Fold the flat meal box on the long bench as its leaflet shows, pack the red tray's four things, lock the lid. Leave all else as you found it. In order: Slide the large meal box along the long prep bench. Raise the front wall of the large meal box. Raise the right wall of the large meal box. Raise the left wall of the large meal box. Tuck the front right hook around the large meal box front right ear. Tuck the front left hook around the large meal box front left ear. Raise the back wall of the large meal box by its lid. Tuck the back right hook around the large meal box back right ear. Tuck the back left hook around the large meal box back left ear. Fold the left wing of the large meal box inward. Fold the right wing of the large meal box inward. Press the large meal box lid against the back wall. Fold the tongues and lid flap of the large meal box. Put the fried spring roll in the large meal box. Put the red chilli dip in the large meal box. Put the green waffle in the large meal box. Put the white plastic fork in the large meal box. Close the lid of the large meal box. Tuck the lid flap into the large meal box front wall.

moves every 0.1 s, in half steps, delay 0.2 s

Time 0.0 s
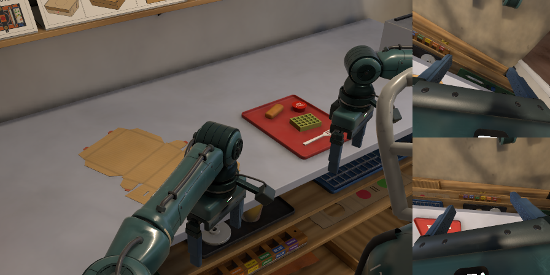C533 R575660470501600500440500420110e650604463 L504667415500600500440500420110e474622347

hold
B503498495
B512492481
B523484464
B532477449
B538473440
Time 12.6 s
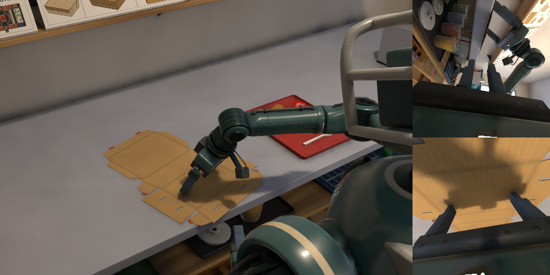C533 R497697497462589525443498418110e591651497 L517698453496500600500400500026e461677357

R552522472499522496500e521504507
R553522474497522494500
R551522474497522494500
R535522484497514494500
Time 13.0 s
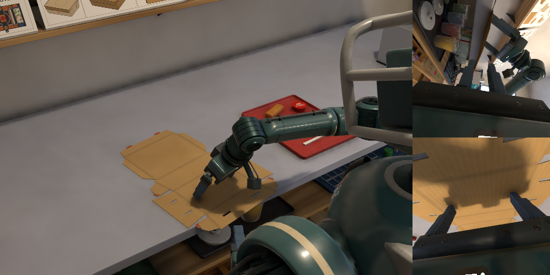C533 R507697492466589531430498429110e597651499 L517699453496500600500400500026e461677357

R517522494496506493500
hold
hold
L496502524500496500495
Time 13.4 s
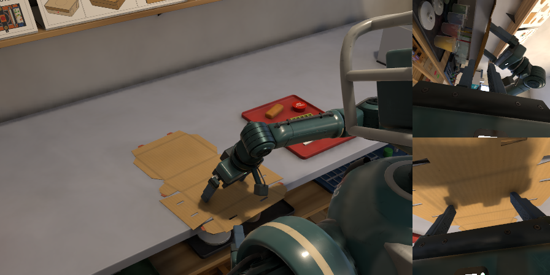C533 R510697490468589533426498433110e598651499 L517698453496500600500400500026e461677357

R510516498497502494489 L491502547500494500490
R513488504497502497500 L489500554500492500500
R516456510499498499475 L491500550499494501493
R517436517501488501500 L489498540499496501500
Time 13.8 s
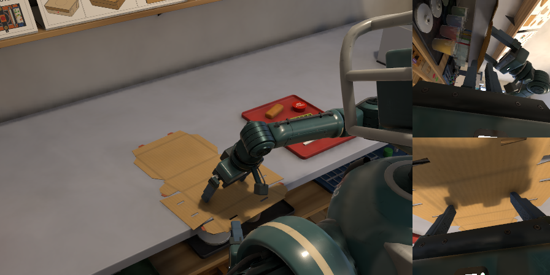C533 R511697490469590532426498433100e599651500 L515699461492499600500400499016e462679363

R527446521500476503479 L489500528500498500491
R534468525499462504500 L496500516
R540484528496452504480 L500500506
R544494529494446503500
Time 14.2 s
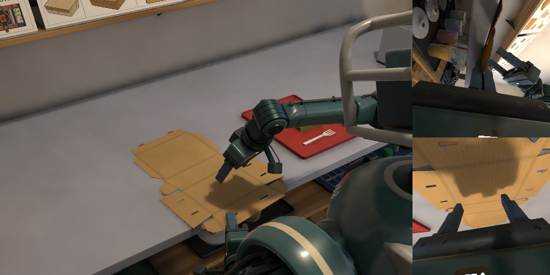C533 R517685495462589526439497421070e609646503 L513699468490500600500400500001e463680367

R547500532496444501481
R547502532496442501500
R547500529494442503481 L500498500
R547500529494442503500e545498494 L499480499499502499500
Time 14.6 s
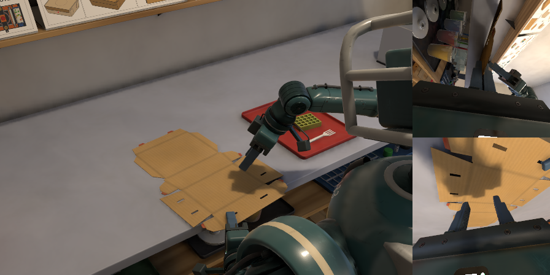C533 R527685502454588504477493403042e627647503 L514698468490500600500400500001e463680367

R546502531497442503480e530496495 L496460499496504499500
R546500531497442503500 L490454496491512494500
R547500529496440501480 L487458493487518490500
R547502529497440503500 L491476494490512493500
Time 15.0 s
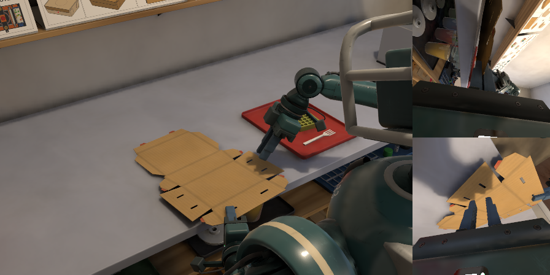C533 R537685509455587481521490403014e634647502 L512691468495503600498400503001e459674365

R544502526497446503500 L499492499497504497500
R528500517499466501500
hold
hold
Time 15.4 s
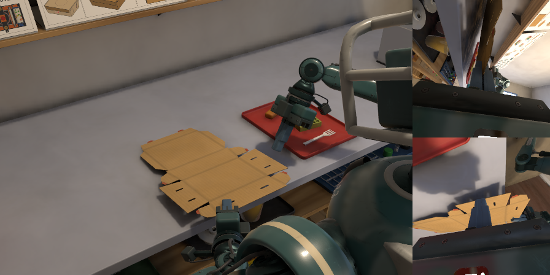C533 R546685515463585463555488417000e633648502 L511688467500508600495400508001e456669363

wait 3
R500502500
hold
R500502500
hold
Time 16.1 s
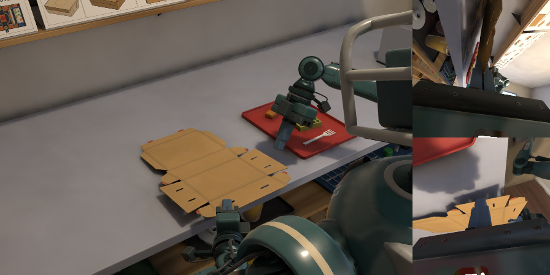C533 R546685515464586463556488418000e633648502 L511688467500508600495400508001e457670363

hold
R496526496499500499500
R493550490499500496500
R487548487
R480528486
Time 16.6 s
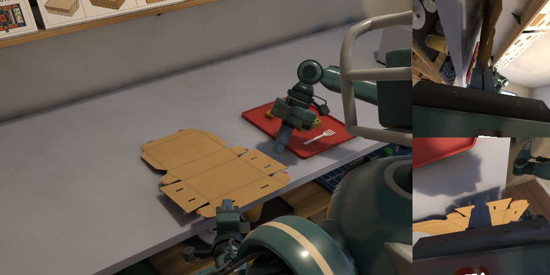C533 R545691514465586463556487418000e632650502 L511688467500508600495400508001e457670363

R477504486
R479484488
R479464488
R476454488e482474507
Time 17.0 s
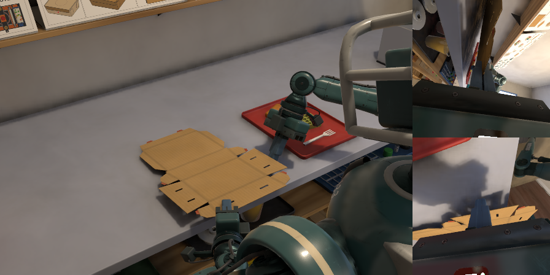C533 R541692511465586463555487417000e629651502 L511688467499508600495400508001e456669363

R469454483e473476507
R462458482
R456468477
R452482472
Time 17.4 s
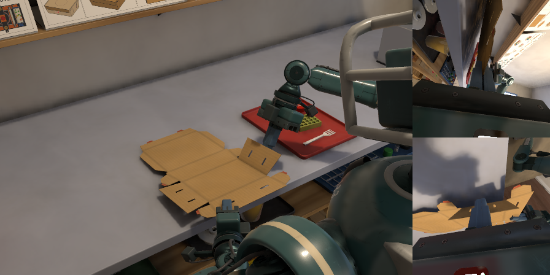C533 R534683508465586463555487418000e623647503 L511688467500508600495400508001e457670363

R452502469 L500500500500502500500
R454518469
R463530472500500500500
R469530475503500497500
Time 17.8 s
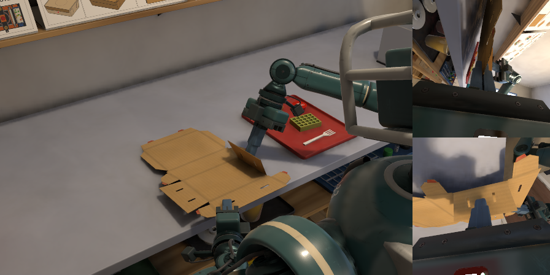C533 R524683501465586463555487418000e615647503 L511688467501508600495400508001e457669363

R467498479513498484500
R462464482527496473500e422438497 L501500501
R453462479541496470500 L513500507e503504520
R449480478552496470500 L524500515e508510535
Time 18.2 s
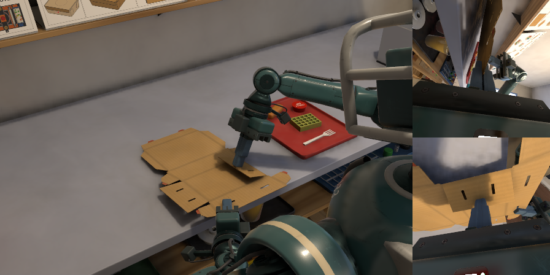C533 R517682496476593471556489418000e604642502 L511688467501508600495400508001e457669363

R449494478556494471500 L529500519
R447498477558494475500 L529500519
R439502468556494477500 L531500519
R429508461551496480500 L530500518
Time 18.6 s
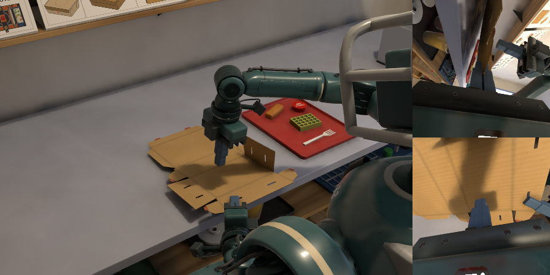C533 R505680490496599512559512420000e582630494 L517688471501508600495400508001e459672371

R422518451535496487500 L517500511
R423528447517498494500
R443540458
R466550472
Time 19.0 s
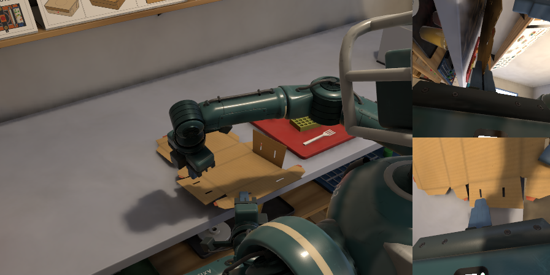C533 R489684480506592538563526427000e560630475 L521688474501508600495400508001e461675375

R489554486e487522485
R501552493
R513532504
R523508514
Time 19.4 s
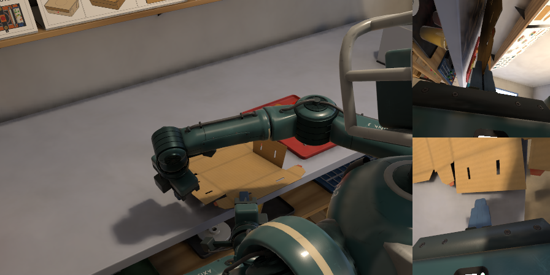C533 R485695475506592538563526427000e556635469 L521688474501508600495400508001e461675375

R521490515
R516478513497500500500
R511466511494502500500
R511458514490504502500
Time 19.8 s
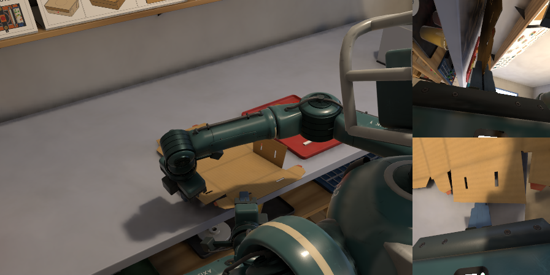C533 R489694478505593537563526427000e559634475 L522688474501508600495400508001e461675375

R520454520486504500500
R529454525483504500500
R537464528479506502500
R543478531479506502500
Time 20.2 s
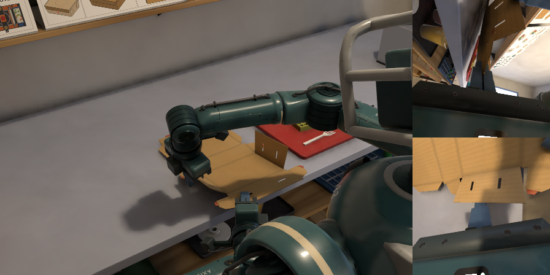C533 R493684482505596528561519423000e564630480 L522688474502508600495400508001e461675375

R549496533480504500500
R548512531480504503500e550510540 L500500500500498500500
R544526523480504503500e547516535 L500500500
R538530518483502500500
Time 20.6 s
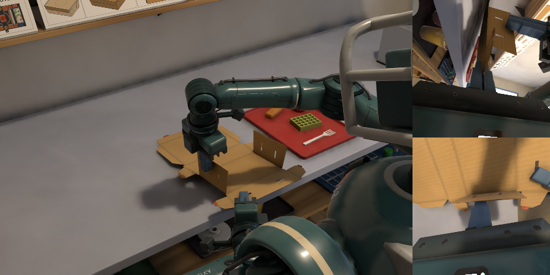C533 R503682490504599513558508419000e575631490 L521688474501508600495400508001e461675375

R521520510490502502500
hold
hold
hold
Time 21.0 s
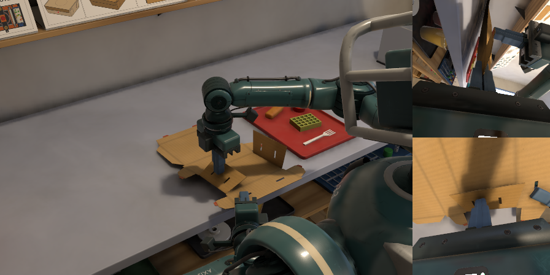C533 R508686492503600504556502417000e581634494 L521688474501508600495400508001e461675375

R517484514
R536468526 L497500500499500499500
R543458531494498503500 L494502500483500489500
R546456531487494507500 L489506500464500479500e479458510
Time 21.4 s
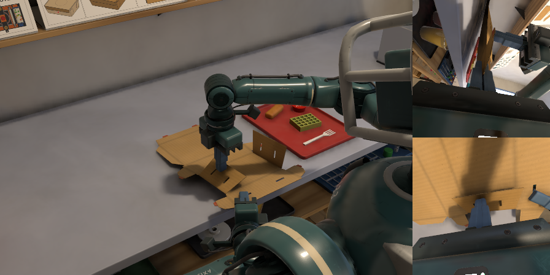C533 R511683495503600505556502417000e585632496 L521688474501508600494400508001e461675375

R551452530472488514500 L486508500459500476500e476446513
R558450529462482522500 L483508500457500475500e476440510
R570466523462484527500 L483508500457500472500e477438509
R579490516466490529500 L482510502457500472500
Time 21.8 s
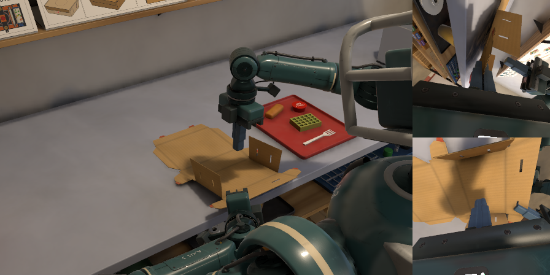C533 R523672502493599486564493423000e600632501 L518690474504535593477409535001e456664377

R585516507478498529500 L482510504459502474500
R586534500486506528500 L480508506459500474500
R588542496490510527500 L480506506456500474500
R582548493490508524500 L483506506454502472500
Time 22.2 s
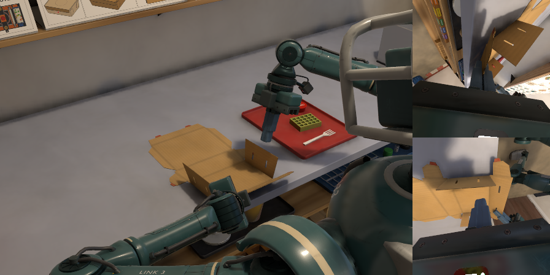C533 R541674505473591468567494426000e627641504 L513691475515560579460431560001e452651379

R562562488493506518500 L486504506457500472500
R539576483496504513500e566520472 L489504506459498474500
R518576479 L496504504464500476500
R505566480 L499504504470500479500
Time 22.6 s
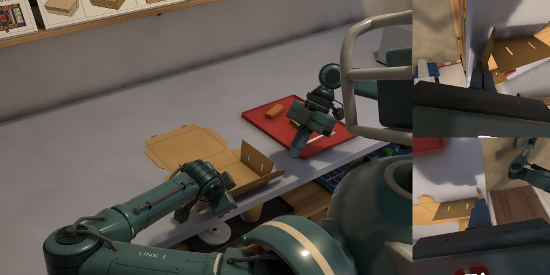C533 R555687503458584465563500423000e649648498 L510692476529576557448462577001e452640383

R501538487 L500502503477500483500
L499504501481500488500
L500506500
L501506499496500499500
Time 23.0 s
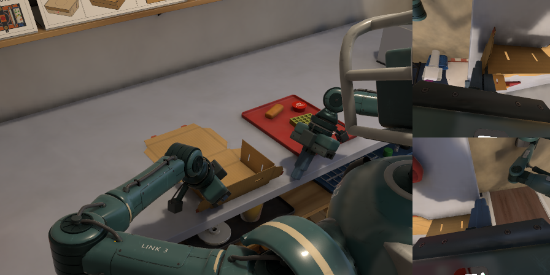C533 R556696500458584465563500423000e651651496 L509691477540581543445483582001e453640387

hold
L501506499499500499500
hold
hold
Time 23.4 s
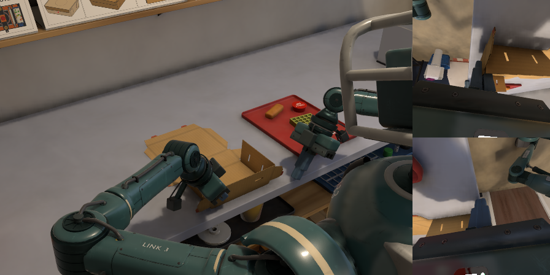C533 R556696500458584465563500423000e651651496 L509691477541581542445485582001e453640388

R486502509500502500500
R475504514
R472500512500502500500
R476496507
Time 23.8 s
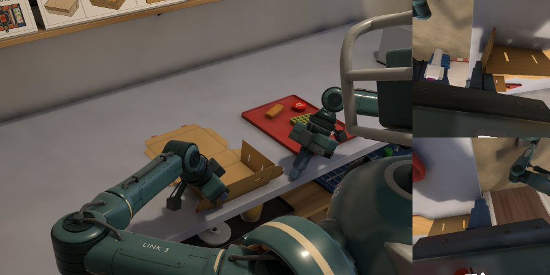C533 R553697501457584465563500422000e648651497 L509691477541581542445485582001e453640388

R477496503
R482496502500498500500
R484496499499494501500
R489496494499486501500
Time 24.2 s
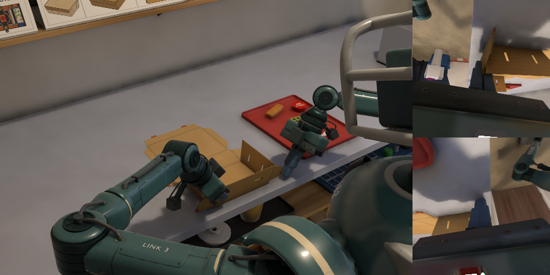C533 R549696503458584466562499422000e644652499 L509691477541581542445485582001e453640388

R490498490500474503500
R490498485500462503500
R497502480500460500500
R498502476497460500500
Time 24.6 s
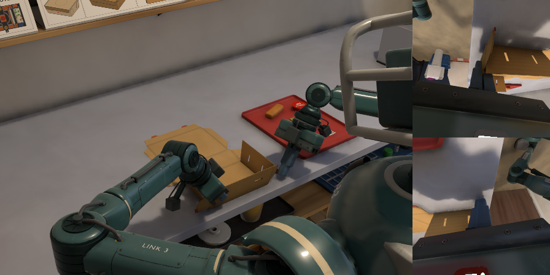C533 R547696502464584459575500434000e638653500 L509691477540581542445485582001e453640388

R491500475499466501500
R487498479499476501500
R488498483
R494498494
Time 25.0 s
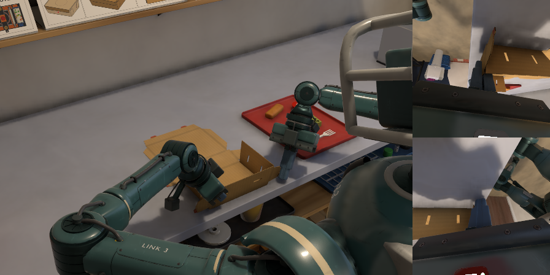C533 R548696498475584451589499454000e632653501 L508691477540581542445485582001e453640387

R509500508500508503500e518492498
R523502520500518503500
R535504509500524500500
R532504487500526500500
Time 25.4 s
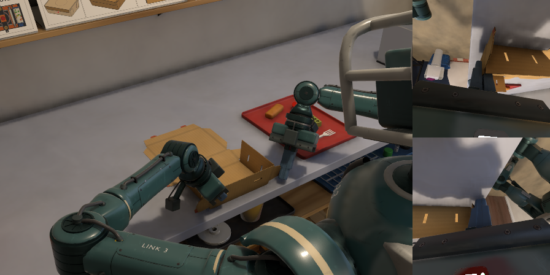C533 R550696500472583453586500449000e636652501 L509691477541581542445485582001e453640388

R524502467500524500500
R516502457500518500500
R508502472500510500500
R501502490
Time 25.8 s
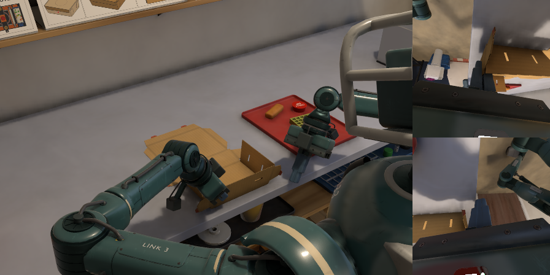C533 R555696494464584459576500435000e648652497 L509691477540581542445485582001e453640388

hold
R500500500
hold
hold
R500474500500500500510
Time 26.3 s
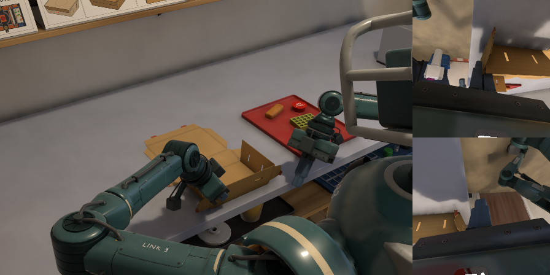C533 R556697493464584459575500434000e649652497 L509691477540581542445485582001e453640388

R496450501500502500516
R479444513500508500500
R462450525500512500500
R455466529499514499500
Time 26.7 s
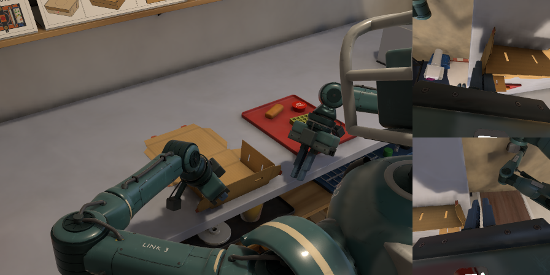C533 R554688494462584460573500432016e647649498 L509691477540581542445485582001e453640388

R459486527499514499500
R472512517500510500500e480500506
R485530507e493504502
R490538502
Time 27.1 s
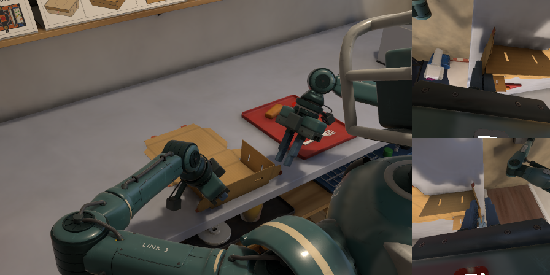C533 R545685499460584463566499425016e640649501 L509691477541581542445485582001e453640388

R489540500
R490540499
R492534500
R494522500
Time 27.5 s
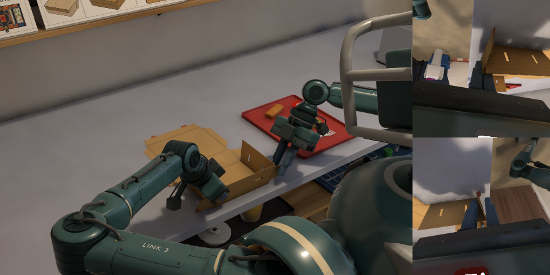C533 R543693499459584463566499425016e638652500 L509691478541581542445485582001e453640388

R497508500500500500490
hold
hold
hold
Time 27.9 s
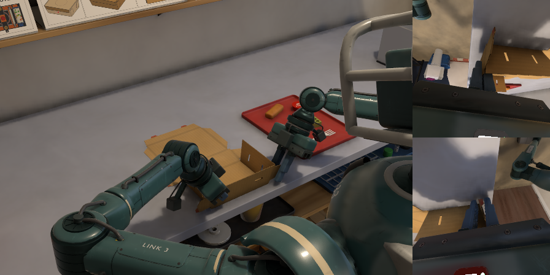C533 R542696499459584463566499425007e637653500 L509691478541581542445485582001e453640388

hold
hold
R501500501
R507500504503504491507
R517502508508510483500
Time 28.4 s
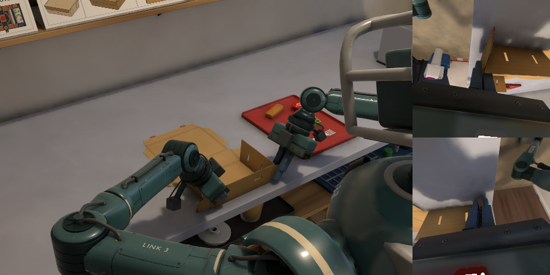C533 R542696499459584464566501425005e638653500 L509691478541581542444486582001e453640388

R523504511511514477500
R524506515512514476500
R526508517512512476500
R526508517511512477500
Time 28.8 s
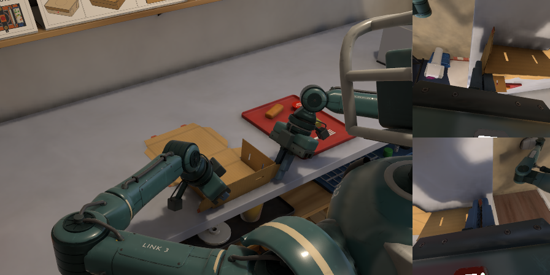C533 R544696500464590474561501420005e638650501 L510691478542581542444486582001e454641388

R521504515507508484500
R516504513503504491490
hold
hold
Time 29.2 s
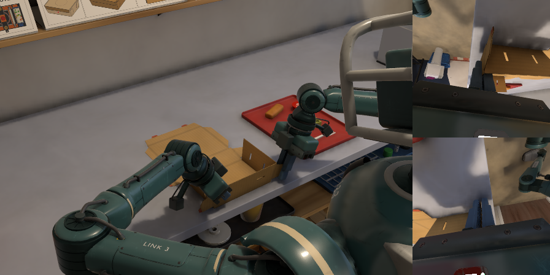C533 R547696501472594483556501417005e637649501 L511691478542581542444486582001e454640389

hold
hold
hold
R513504504491498492500
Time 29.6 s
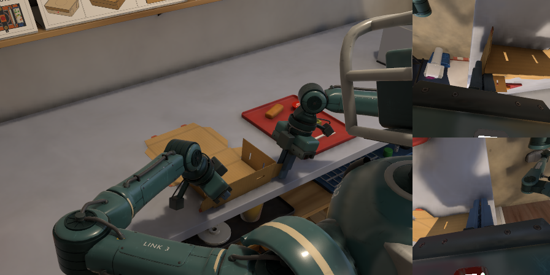C533 R547696502471594485556504417002e637648501 L511691478542581542444486582001e454640389

R513506501493474490500
R513506498493450490500
R514506497491438489500e468496507
R513506496490434490500e465494508
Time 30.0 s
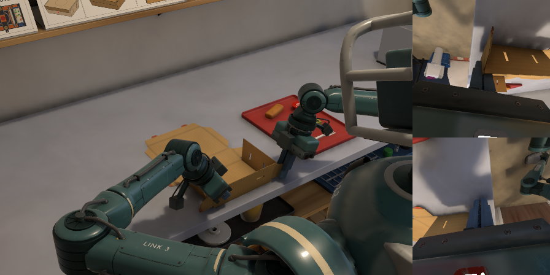C533 R546696501473595483566505425003e635649502 L511691478542581541444487582001e454640389

R513506493490432490500
R511506489490432490500
R511506486491434489500
R511506486491438489500
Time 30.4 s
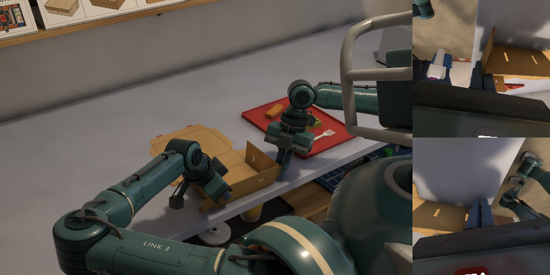C533 R546697501484596475593506463005e628648503 L511691477543581540446487584001e454640389

R514508489490458487500
R515510493490484487500
R518510498491518489500
R520508503491544489500
